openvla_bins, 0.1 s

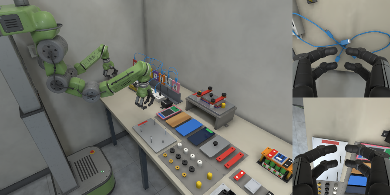R -5 55 1106, 6 84 54, 71 -42 56, 14, tips 18 -15 131, 18 15 131, -18 15 130, -18 -15 130. L -300 -181 1556, 16 77 62, -83 44 -33, 15, tips 18 16 131, 18 -15 131, -18 -15 131, -18 15 131. Base. Camera 1557, -5 -84 -54

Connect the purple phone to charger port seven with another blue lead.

128 128 128 128 128 128 28 128 128 128 128 128 128 128 128 128 128 128 128 124 134 135 122 105 115 30 128 128 128 128 128 128 128 128 128 128 128 128 128 128 128
